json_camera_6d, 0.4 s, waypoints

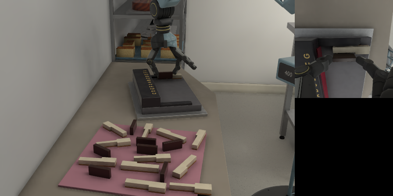R 80 -125 1652, 6 92 39, 99 -9 6, 61, tips 0 -41 176, 30 126 155, 0 43 179, -30 126 155. Base. Camera 610, 0 -92 -39
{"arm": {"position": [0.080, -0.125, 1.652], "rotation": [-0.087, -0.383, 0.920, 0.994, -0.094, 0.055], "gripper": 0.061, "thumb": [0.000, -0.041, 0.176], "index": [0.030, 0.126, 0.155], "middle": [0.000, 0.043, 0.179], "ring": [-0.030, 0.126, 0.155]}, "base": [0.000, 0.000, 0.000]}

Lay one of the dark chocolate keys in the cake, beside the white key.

{"arm": {"position": [0.079, -0.118, 1.654], "rotation": [-0.087, -0.383, 0.920, 0.994, -0.092, 0.056], "gripper": 0.046, "thumb": [0.000, -0.037, 0.175], "index": [0.030, 0.126, 0.155], "middle": [0.000, 0.037, 0.178], "ring": [-0.030, 0.126, 0.155]}, "base": [0.000, 0.000, -0.001]}
